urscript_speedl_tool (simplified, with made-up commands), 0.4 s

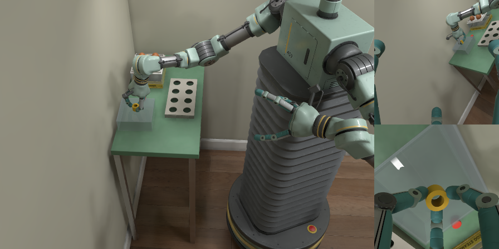R -243 1135 1248, -24 97 3, -38 -12 92, 26, tips 0 -21 146, 19 11 146, -16 10 146. L 217 734 783, -76 21 61, 64 17 75, 142, tips 0 82 147, 71 -41 147, -71 -41 147. Base. Camera 1217, -1 71 70, 100 1 0

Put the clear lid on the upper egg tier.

right: speedl(in_tool([0.014, 0.009, -0.064, 0.00, 0.00, 0.00]), a=5)
right: rq_move(237)
right: set_thumb([0.000, 0.005, -0.001])
right: set_index([-0.002, -0.004, 0.000])
right: set_middle([0.004, -0.002, -0.003])
left: speedl(in_tool([0.000, 0.000, 0.000, 0.00, 0.00, 0.00]), a=5)
left: rq_move(0)
left: set_thumb([0.000, 0.000, 0.000])
left: set_index([0.000, 0.000, 0.000])
left: set_middle([0.000, 0.000, 0.000])
set_base([0.000, 0.000, 0.000])
